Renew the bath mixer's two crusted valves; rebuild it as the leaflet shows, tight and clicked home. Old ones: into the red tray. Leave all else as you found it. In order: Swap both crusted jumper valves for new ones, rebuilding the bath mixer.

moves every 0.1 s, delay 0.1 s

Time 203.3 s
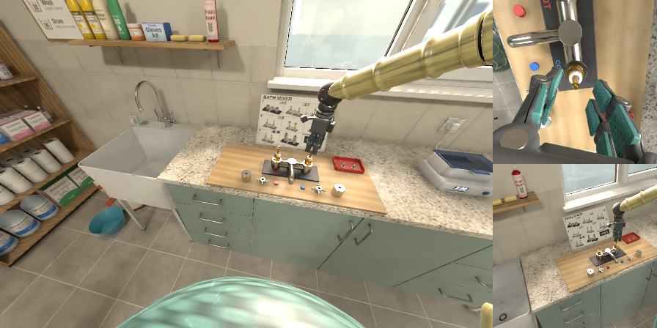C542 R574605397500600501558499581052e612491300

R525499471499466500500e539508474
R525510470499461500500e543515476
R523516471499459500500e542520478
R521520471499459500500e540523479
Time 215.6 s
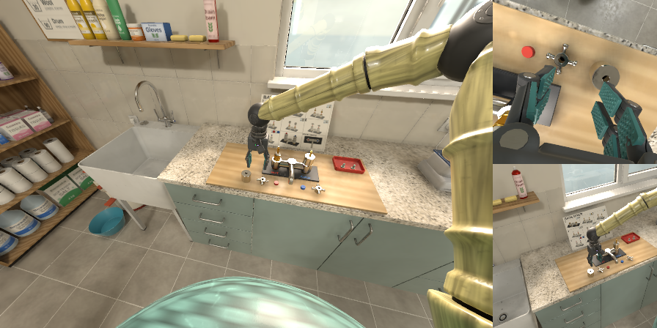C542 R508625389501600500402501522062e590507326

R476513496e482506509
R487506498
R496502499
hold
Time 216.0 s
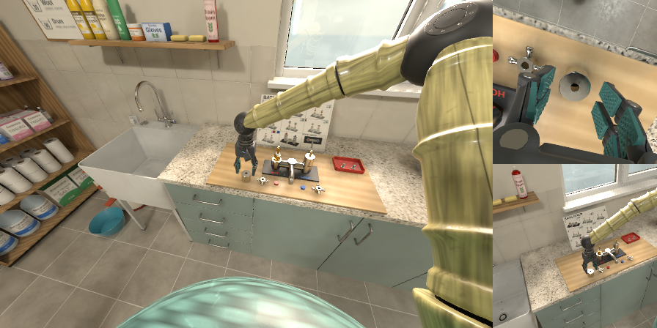C542 R497631387501600500402501522062e581510330

hold
hold
hold
hold
R501499499
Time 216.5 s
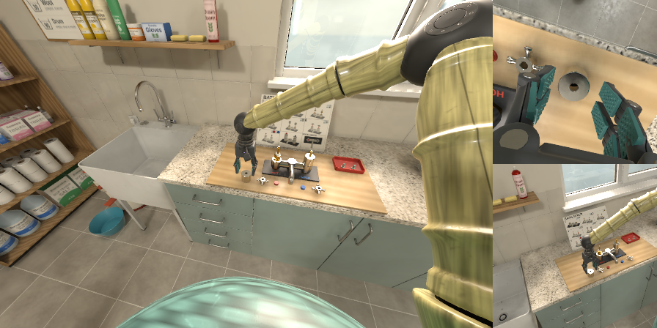C542 R497631387500600500402500522062e581510330

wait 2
R500500500
hold
R500505500
R500512500
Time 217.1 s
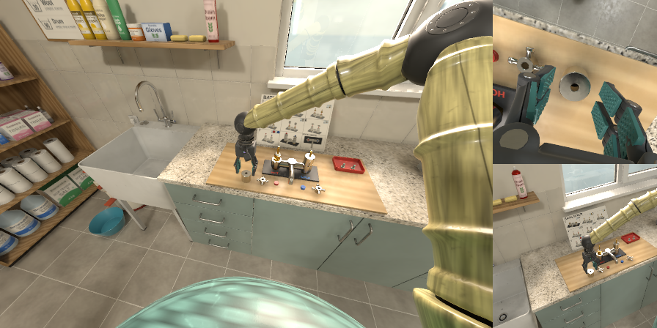C542 R498631387500600500402500522062e581510330

R500517500
R500518500
R500515500
R500508500
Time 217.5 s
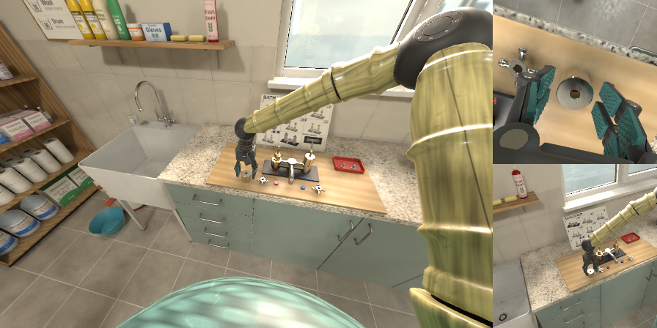C542 R498637387500600500402500522062e580512332

R500503500e502504502
hold
hold
hold
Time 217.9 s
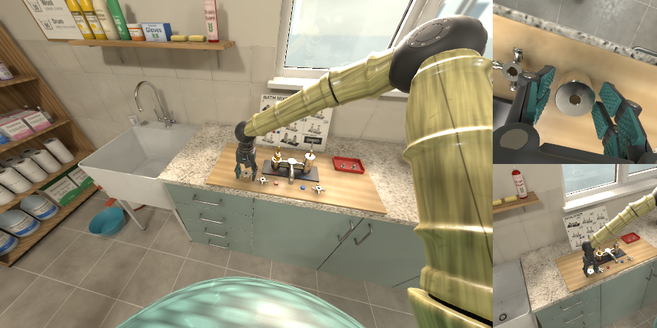C542 R498640387500600500402500522062e580514333

R499499500500500500460
R499500500500500500460
R500500500500500500460
R500500500500500500460
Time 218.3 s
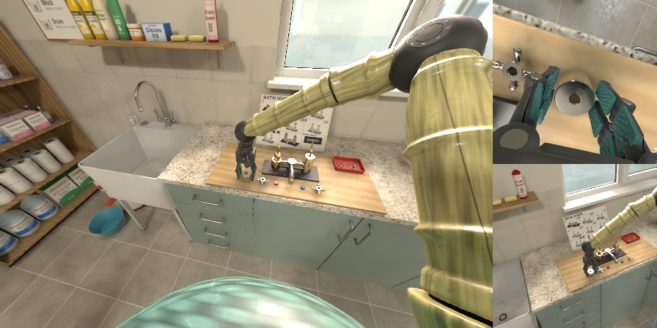C542 R498640387500600500402500522044e580514333

R500500500500500500490
R500500500500500500490
R500500500500500500490
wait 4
R500496500
R500490500
R503478501500498500500
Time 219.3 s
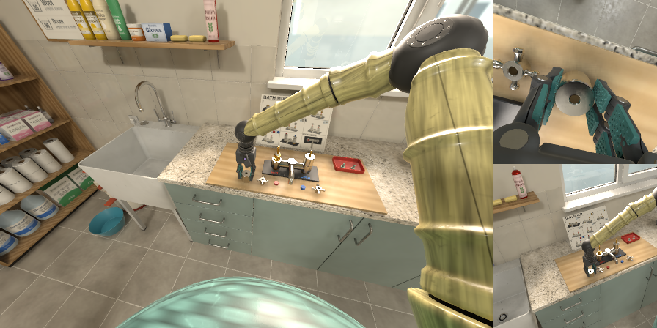C542 R498639388500600500402500522043e580513333

R507466503500496500500e514488489
R515457507500494500500e522488486
R522454511500493500500e526489484
R528455515500493500500e528491484
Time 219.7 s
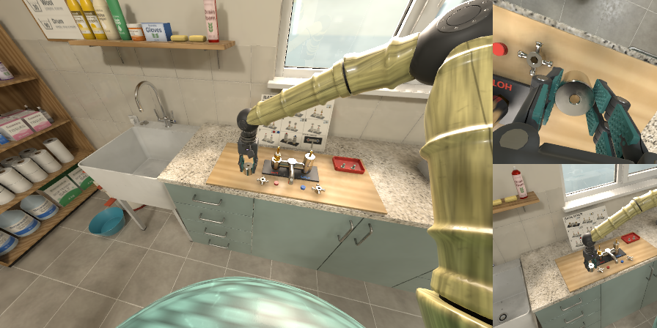C542 R501626389500600500401500516043e586508328

R532458517500493500500e527493485
R537463518499493500500e527497487
R540468520499493500500e526500488
R542475522500493499500e525503490
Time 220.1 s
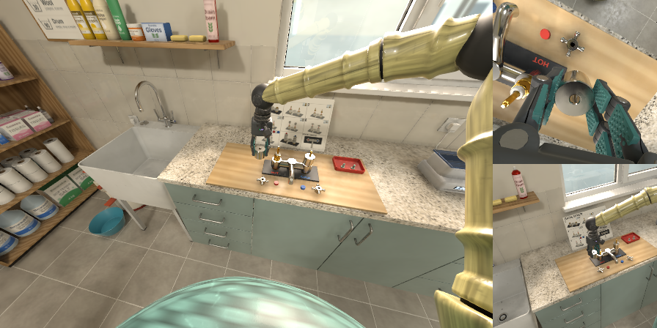C542 R515607396500600500400500505043e598505321

R541484521500494499500e522506493
R534493518500494500500e517507496
R525500513500495500500e512507498
R513502506e506505500
